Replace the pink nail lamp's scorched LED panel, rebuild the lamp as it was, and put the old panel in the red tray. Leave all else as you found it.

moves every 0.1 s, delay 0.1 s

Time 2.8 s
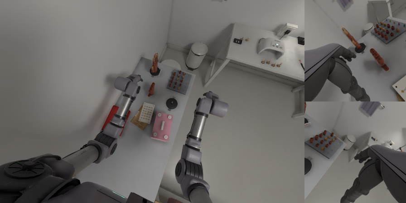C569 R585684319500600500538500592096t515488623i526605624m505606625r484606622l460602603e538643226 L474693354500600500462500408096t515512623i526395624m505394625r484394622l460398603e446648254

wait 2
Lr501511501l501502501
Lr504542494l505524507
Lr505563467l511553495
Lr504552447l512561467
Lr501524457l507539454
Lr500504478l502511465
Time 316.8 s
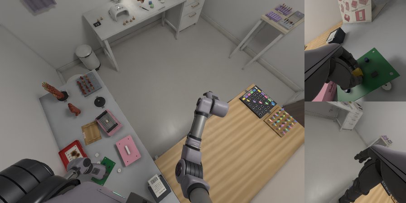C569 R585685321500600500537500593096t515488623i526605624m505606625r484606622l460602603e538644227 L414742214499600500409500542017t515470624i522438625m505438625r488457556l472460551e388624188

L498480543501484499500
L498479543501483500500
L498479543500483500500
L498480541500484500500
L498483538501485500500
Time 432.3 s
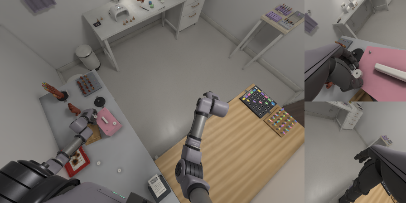C569 R584685321500600500537500593096t515488623i526605624m505606625r484606622l460602603e538644227 L389730308500600499524499403032t515477624i523430625m505430625r489460566l473462559e390637217

L500500501500448501500
L500500501500447501500
L500500500500449500500
L500500499499448500500
L500500499499448500500
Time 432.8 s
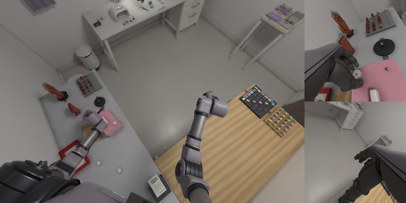C569 R585685321500600500537500593096t515488623i526605624m505606625r484606622l460602603e538644227 L389730308501600501593500464032t515477624i523430625m505430625r489460566l473462559e405647225

L501500500499448500500
L501501499498449500500
L501500500498453500500
L500500500499461500500
L500500499499475500500
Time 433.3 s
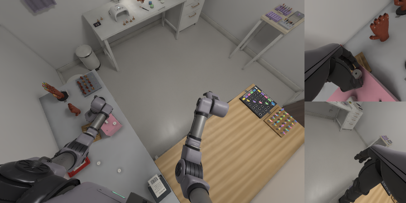C569 R585685321500600500537500593096t515488623i526605624m505606625r484606622l460602603e538644227 L389730308500600501585500553032t515477624i523430625m505430625r489460566l473462559e415648247

L500500499499490499500
L501500499
hold
Lt500499500m500501500
Lt500496500i500504500m500504500
Lt500495500i500505500m500505500
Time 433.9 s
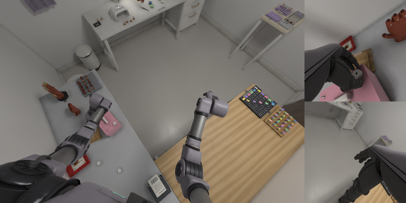C569 R585685321500600500537500593096t515488623i526605624m505606625r484606622l460602603e538644227 L389730308500600500571500571032t515477624i523430625m505430625r489460566l473462559e415647252

Lt500495500i500505500m500505500
Lt500495500i500505500m500505500
Lt500498500i500505500m500505500
Lt500501500i500505500m500505500
Li500501500m500505500
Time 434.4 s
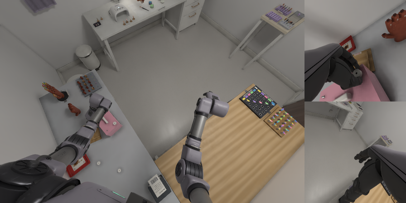C569 R585685321500600500537500593096t515488623i526605624m505606625r484606622l460602603e538644227 L389730308500600500571500571019t515471625i522437625m505437625r489460566l473462559e415647252

Lt501494498i500502499m500501499
Lt501487497i500504499m500502498r500500498l500500498
Lt501485496i500505498m500503497r500500497
L500500500500510500500t501488497m500504498l500500497
L499500500500523500500r500500497
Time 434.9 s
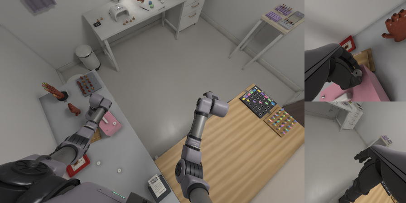C569 R585685321500600500537500593096t515488623i526605624m505606625r484606622l460602603e538644227 L389730308500600500572500570017t515470624i522438625m505439625r489460563l473462558e415647252

L499500500500536500500r500500497l500500498
L499500500500547500500t501488497i499506498m500505498l500500498
L499500500501550500500t501487496i499507498r500500497l500500498
L499500500501553500500t501486496m500505498l500500498
L499500501501552500500r500499497l500499498
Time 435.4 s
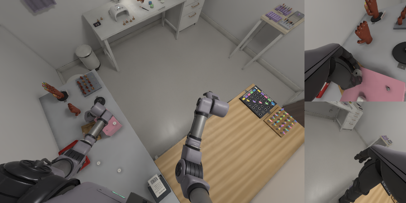C569 R585685321500600500537500593096t515488623i526605624m505606625r484606622l460602603e538644227 L389730308501600499600499501016t515470624i522438625m505439625r489460559l473462554e411649235

L499499501501553500500l500499498
L499499501501552500500r500499498l500499498
L500500501501552500500
L500500500501552500500
L500499500501552499500t501485496r500498499l500499499
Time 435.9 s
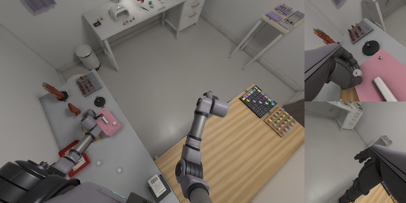C569 R585685321500600500537500593096t515488623i526605624m505606625r484606622l460602603e538643227 L390730308499600499558500418016t515470624i522438625m505440624r488458556l473461552e398642218

L500499501501546499500
L499499501501536499500
L499499501500530499500
L499500501500528500500
L499500501500528500500
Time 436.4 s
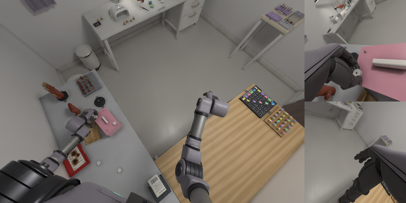C569 R585685321500600500537500593096t515488623i526605624m505606625r484606622l460602603e538643227 L390730308499600500489500401016t515470624i522438625m505440625r488457555l472460551e386635218

L500500501500528500500
L500500501499529499500
L500500500499530499500
L500500500499532500500
L500499500500534500500
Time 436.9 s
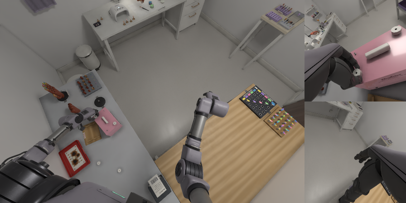C569 R585685321500600500537500593096t515488623i526605624m505606625r484606622l460602603e538644227 L390731307499600500439499420016t516469624i522438625m505439625r488457555l472460551e376627229

L500499501500538499500
L500500501499544499500t499487496i499508497
L501499501499550499500
L501499501499552499500
L500500501499553500500
